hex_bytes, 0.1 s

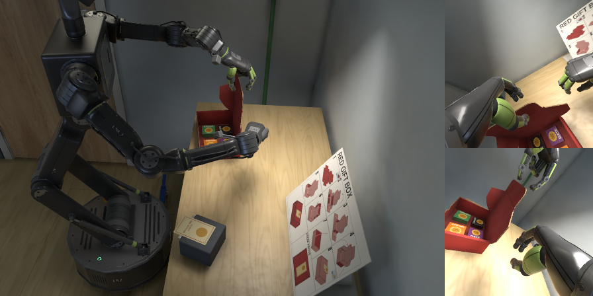R 124 930 1066, 10 93 37, 29 -38 88, 20, tips 15 29 124, 24 64 126, 6 64 125, -10 40 66, -21 40 59. L 82 787 1207, 8 100 1, -99 8 -10, 38, tips 15 -20 125, 24 -73 126, 6 -73 126, -10 -40 66, -22 -39 59. Base. Camera 1888, 1 67 74, 100 -2 0

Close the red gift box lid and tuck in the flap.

80F82C815800800800DF18018168008007E38017FA7DC8018008008008008008007FC81687D81A7F9801B2F8007ED80080082B801800824800800800800800800800800800800
